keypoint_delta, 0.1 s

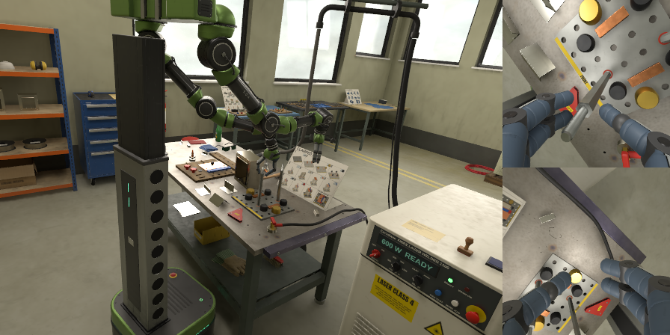R 397 524 1546, -4 96 -28, -14 -29 -95, 30, tips 0 -24 145, 12 23 146, -12 23 147. L 131 640 1590, -30 95 3, 95 30 -9, 27, tips 0 23 146, 12 -22 147, -12 -21 147. Base. Camera 1617, 4 36 93, 100 -10 0

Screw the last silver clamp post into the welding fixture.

R500500500499499496500501504t500500500i500500500m500500500 L500516500497498501505501500t500501500i500500500m500500500 B500500500
